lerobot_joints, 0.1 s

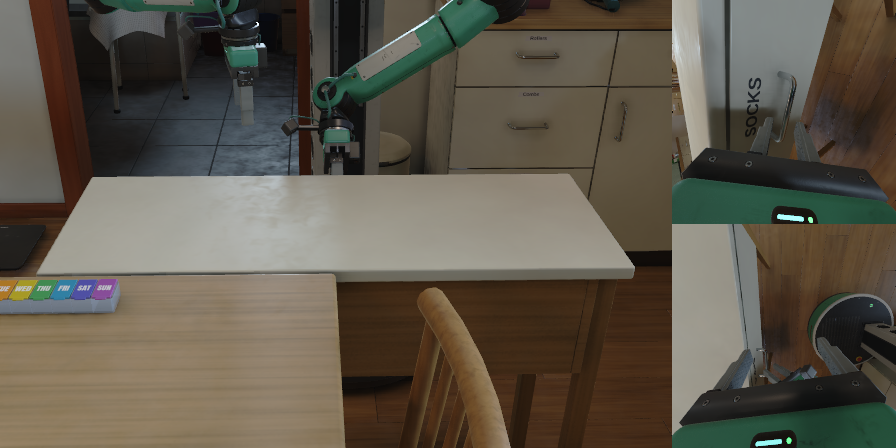R joints 30 47 -47 112 53 -97 131, 487 -269 893, 0 1 -100, -99 -11 0, 96. L joints 55 -2 -119 73 8 -68 24, 538 -102 723, 71 -5 -70, -70 5 -71, 32. Torso joints 753. Base. Camera 1827 -264 1377, -87 11 -48, 12 99 1
{"right_j1.pos": 29.9, "right_j2.pos": 46.5, "right_j3.pos": -46.6, "right_j4.pos": 111.9, "right_j5.pos": 53.4, "right_j6.pos": -96.6, "right_j7.pos": 131.3, "right_grip.pos": 87, "left_j1.pos": 55.1, "left_j2.pos": -2.0, "left_j3.pos": -119.4, "left_j4.pos": 73.5, "left_j5.pos": 8.1, "left_j6.pos": -68.0, "left_j7.pos": 24.4, "left_grip.pos": 29, "t1.pos": 752.8, "forward.pos": 0.0, "left.pos": 0.0, "turn_left.pos": 0.0}

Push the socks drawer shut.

{"right_j1.pos": 29.9, "right_j2.pos": 46.5, "right_j3.pos": -46.6, "right_j4.pos": 112.0, "right_j5.pos": 53.4, "right_j6.pos": -96.6, "right_j7.pos": 131.3, "right_grip.pos": 87, "left_j1.pos": 57.0, "left_j2.pos": -0.3, "left_j3.pos": -119.4, "left_j4.pos": 83.3, "left_j5.pos": 8.6, "left_j6.pos": -75.4, "left_j7.pos": 25.3, "left_grip.pos": 29, "t1.pos": 752.4, "forward.pos": 0.0, "left.pos": 0.0, "turn_left.pos": 0.0}
